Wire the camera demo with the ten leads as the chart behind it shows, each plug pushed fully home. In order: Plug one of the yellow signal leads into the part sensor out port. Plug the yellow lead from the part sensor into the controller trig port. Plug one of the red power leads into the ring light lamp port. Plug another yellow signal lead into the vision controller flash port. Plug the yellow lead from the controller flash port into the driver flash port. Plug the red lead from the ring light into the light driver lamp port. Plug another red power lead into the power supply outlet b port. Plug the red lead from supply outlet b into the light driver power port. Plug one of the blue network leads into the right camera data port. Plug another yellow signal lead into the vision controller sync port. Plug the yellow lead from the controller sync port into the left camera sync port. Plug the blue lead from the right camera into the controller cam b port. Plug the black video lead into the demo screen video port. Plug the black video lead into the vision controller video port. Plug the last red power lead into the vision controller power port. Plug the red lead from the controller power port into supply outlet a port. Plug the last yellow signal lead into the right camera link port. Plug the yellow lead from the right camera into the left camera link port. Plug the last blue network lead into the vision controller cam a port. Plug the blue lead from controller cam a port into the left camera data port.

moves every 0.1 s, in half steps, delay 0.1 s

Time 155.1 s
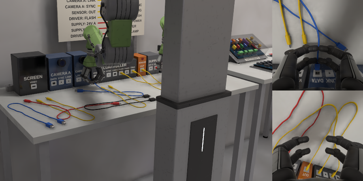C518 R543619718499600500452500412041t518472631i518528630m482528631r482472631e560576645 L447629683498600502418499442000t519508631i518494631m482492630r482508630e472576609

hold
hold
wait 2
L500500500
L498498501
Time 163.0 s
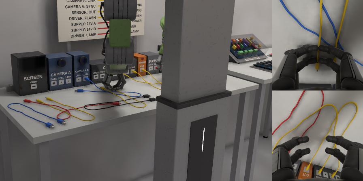C518 R543619718499600500452500412041t518472631i518528630m482528631r482472631e560576645 L475638682500600500418500443000t519509631i518494631m482492630r482509630e482582606

L499492498t500492495i500513492m500510494r500490494
L499484498t500495497i500509495m500506497r500494497
L499468498
L499456498
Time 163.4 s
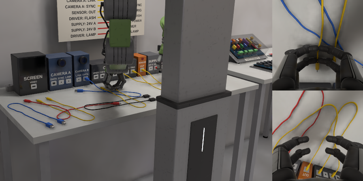C518 R543619718499600500452500412041t518472631i518528630m482528631r482472631e560576645 L475636683500600500418500443000t519509631i518495631m482492630r482509630e482582606

L498458496t500494496m500507496r500493496
L500468496
L501482497
hold
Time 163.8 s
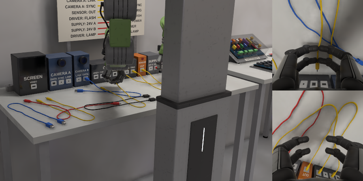C518 R543619718499600500452500412041t518472631i518528630m482528631r482472631e560576645 L475628682500600500418500443000t519509631i518495631m482492630r482509630e482579606

hold
hold
L503492507
L507488521
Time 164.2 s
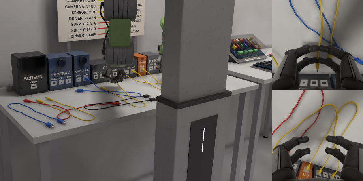C518 R543619718499600500452500412041t518472631i518528630m482528631r482472631e560576645 L475627683500600500418500443000t519509631i518495631m482492630r482509630e482579607

Re499502503 L511486543e502472543
L515490561
L511500567
L504510562503500501500t499493495i500511493m500509495r500491495
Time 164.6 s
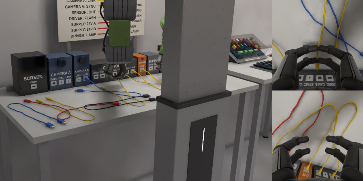C518 R543619718499600500452500412041t518472631i518528630m482528631r482472631e560576645 L477625692500600499418500443000t519509631i518495631m482492630r482509630e483573616

L495514546t499492495i500513492m500510494r500490494
L488512527t500491494i500514491m500512493r500488493
L489508514t500490494i500515490m500513492r500487492
L492504506t500489493i500516489m500515491r500485491
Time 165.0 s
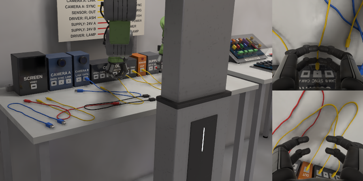C518 R543619718499600500452500412041t518472631i518528630m482528631r482472631e560576645 L477628703500600499418499443000t518509631i518495631m482492630r482509630e482569626

L496502500503500501500t500490493i500514490m500512492r500487492
Lt500493496i500510494m500508496r500492496
Lt500494497i500509495m500507497r500493497
hold
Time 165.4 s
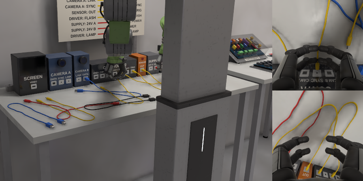C518 R543619718499600500452500412041t518472631i518528630m482528631r482472631e560576645 L475629704499600500418500443000t518508631i518495631m482492630r482509630e482569626

Lt500494496m500507496r500493496
hold
hold
hold
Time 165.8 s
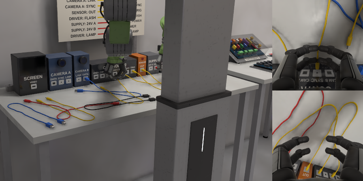C518 R543619718499600500452500412041t518472631i518528630m482528631r482472631e560576645 L475629704499600501418500443000t518509632i518495632m482492631r482509631e482569626

hold
L500498500
L498496501
L497496503502498499500
L495498504
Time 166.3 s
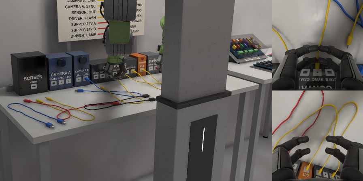C518 R543619718499600500452500412041t518472631i518528630m482528631r482472631e560576645 L475629704499600501418500443000t518509632i518495632m482492631r482509631e482569627

L494498505
L494498505
L493498508
L491498509
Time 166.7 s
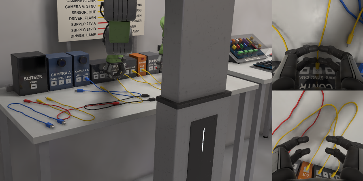C518 R543619718499600500452500412041t518472631i518528630m482528631r482472631e560576645 L474629706500600501418500442000t518509632i518495632m482492631r482509631e481567628

L490494511t500493495i500511493m500509495r500491495
L490494511t500492495i500512492m500510494r500490494
L488494512t500491494i500514491m500512493r500488493
L488492512t500490494i500515490m500513492r500487492
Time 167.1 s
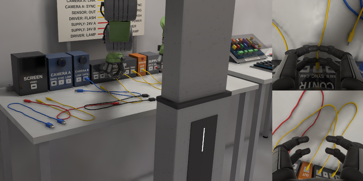C518 R543619718499600500452500412041t518472631i518528630m482528631r482472631e560576645 L473629708500600501418500442000t518508631i518495631m482492631r482509631e480566630

L486490513t500489492i500516488m500514490r500485490
Lt500488492i500517488m500515490r500484490
L495494503
L497496499
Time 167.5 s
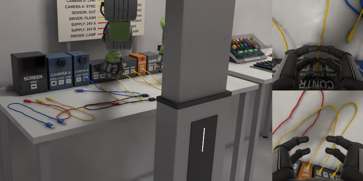C518 R543619718499600500452500412041t518472631i518528630m482528631r482472631e560576645 L473629709500600500418500442000t518508631i518495631m482492631r482509631e480564632

L500498496
L501498493
hold
L502498495t500492494i500513492m500511493r500489493
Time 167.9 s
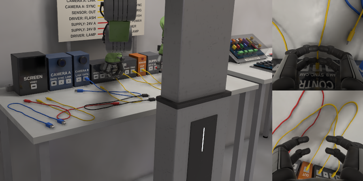C518 R543619718499600500452500412041t518472631i518528630m482528631r482472631e560576645 L473629708500600501418500442000t518508631i518495631m482492631r482508631e480566630

Lt500494497i500509495m500507496r500493496
Lt500493496i500510494m500508495r500492495
hold
Lt500499497i500503496m500502497r500498497
Lt500510499i500488498m500490499r500510499
Lt500518500i500478499m500481500r500518500
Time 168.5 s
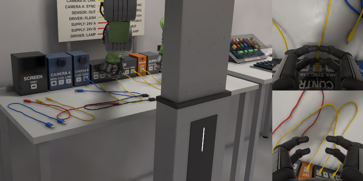C518 R543619718499600500452500412041t518472631i518528630m482528631r482472631e560576645 L473629708500600501418500442000t518509631i518495631m482491630r482509630e480566630

Lt500519501i500477500m500481501r500518501
Lt500511501i500486501m500488501
hold
Li500499500
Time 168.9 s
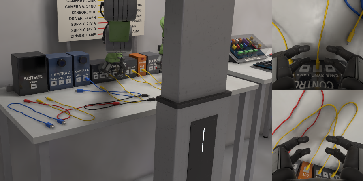C518 R543619718499600500452500412041t518472631i518528630m482528631r482472631e560576645 L473629708500600501418500442040t518529632i518472631m482473631r482527631e480566630

Lt500499499
hold
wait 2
L500498496
L502498495
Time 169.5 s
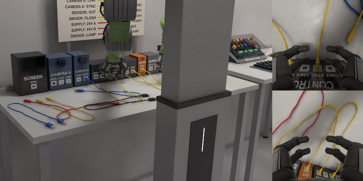C518 R543619718499600500452500412041t518472631i518528630m482528631r482472631e560576645 L473629708500600501418500442040t518528631i518472631m482472631r482528631e480566630

L502496495
L503488492
L505482487
L506478480
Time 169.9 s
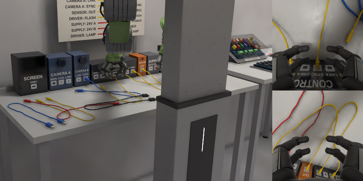C518 R543619718499600500452500412041t518472631i518528630m482528631r482472631e560576645 L473627707499600501418500442040t518528631i518472631m482472631r482528631e481566629

L503474468497502499500
L492478449497506499500
L479488430497508499500
L466498417497510499500
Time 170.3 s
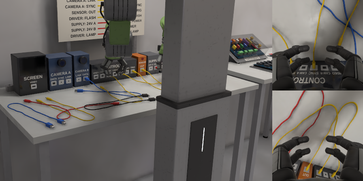C518 R543619718499600500452500412041t518472631i518528630m482528631r482472631e560576645 L473623699500600501417500445040t518528631i518472631m482472631r482528631e481569623

L460504413498512501500
L464512422498510501500
L472518438497506499500
L481516458
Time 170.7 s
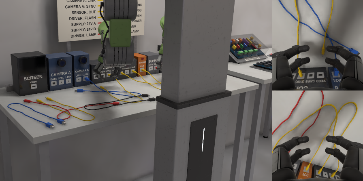C518 R543619718499600500452500412041t518472631i518528630m482528631r482472631e560576645 L466624682500600501413501451040t518528631i518472631m482472631r482528631e479576608

L489512476498502501500
L495506489
hold
hold
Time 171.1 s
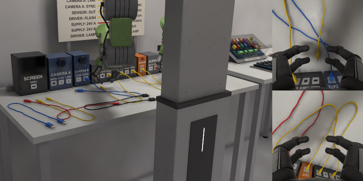C518 R543619718499600500452500412041t518472631i518528630m482528631r482472631e560576645 L464627678500600500412500452040t518528631i518472631m482472631r482528631e478578603

L496502502t500497500i500503500m500503500r500497500
L493506508t500491500i500508500m500508500r500491500
L489508514t500499499i500501499m500501499r500498499
L488512517t500497498i500506497m500506497r500494497
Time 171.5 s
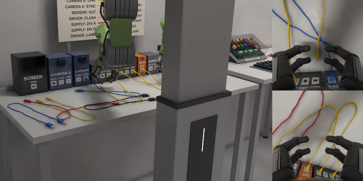C518 R543619718499600500452500412041t518472631i518528630m482528631r482472631e560576645 L463628679500600500412500452030t518523631i518476631m482476631r482523631e478578604

L487514519t500499500i500504500m500504500r500496500
L490514516
L492520510t500497501i500503502m500503502r500497502
L495526504t500496500i500503500m500503500r500497500
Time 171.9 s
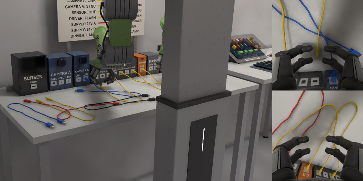C518 R543619718499600500452500412041t518472631i518528630m482528631r482472631e560576645 L460631683500600500412500452025t518522630i518480630m482480630r482520630e477578608

L499528498t500496500i500502500r500498500
L502526495t500498499i500505498m500505498r500495498
L504518489t500495497i500511495m500511495r500489495
L509508481t500500499i500501500m500501500r500499500
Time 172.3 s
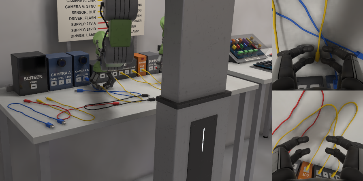C518 R543619718499600500452500412041t518472631i518528630m482528631r482472631e560576645 L460637683500600500412500452017t518517630i518485629m482485629r482515630e476580608

L512502474t500500501i500496502m500496502r500504502
L513502472t500502502i500494503m500494503r500506503
L512500474t500501502r500505502
L511502480m500499500
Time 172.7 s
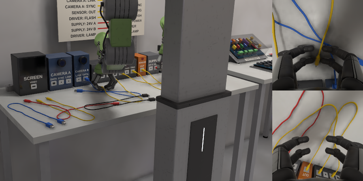C518 R543619718499600500452500412041t518472631i518528630m482528631r482472631e560576645 L462637679500600501412500452018t518517630i518484630m482483630r482516630e478582604

L507504486
Lt500499500
Lr500502501
Lt500498500
